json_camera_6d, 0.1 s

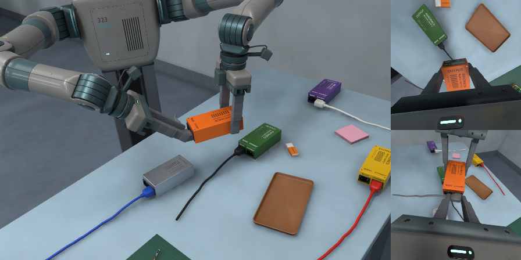R -36 6 971, 77 36 52, 29 52 -80, 35. L 94 -23 1015, -1 84 54, 30 52 -80, 70. Base. Camera 748, -8 -82 -56
{"right": {"position": [-0.036, 0.006, 0.971], "rotation": [0.562, -0.771, -0.300, 0.294, 0.525, -0.799], "gripper": 0.035}, "left": {"position": [0.094, -0.023, 1.015], "rotation": [0.954, -0.152, 0.259, 0.300, 0.517, -0.802], "gripper": 0.070}, "base": [0.000, 0.000, 0.000]}

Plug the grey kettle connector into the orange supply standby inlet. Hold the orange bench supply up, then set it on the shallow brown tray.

{"right": {"position": [-0.030, 0.001, 0.973], "rotation": [0.551, -0.765, -0.333, 0.259, 0.536, -0.803], "gripper": 0.025}, "left": {"position": [0.087, -0.023, 1.015], "rotation": [0.957, -0.141, 0.253, 0.289, 0.523, -0.801], "gripper": 0.060}, "base": [0.000, 0.000, 0.000]}
